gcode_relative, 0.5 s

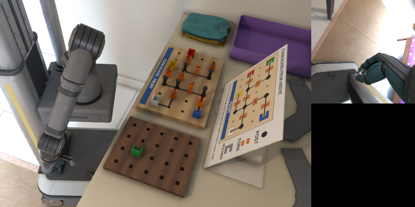R 7 -285 658, 20 54 -82, -69 -52 -51, 10, tips 12 28 105, 18 51 105, 3 51 105. Base. Camera 304 -762 1573, 4 65 -76, 100 0 6

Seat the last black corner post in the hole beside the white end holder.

G91 G1 X0.2 Y0.1 Z-44.2 A0.0 B0.0 C0.0 S10.4
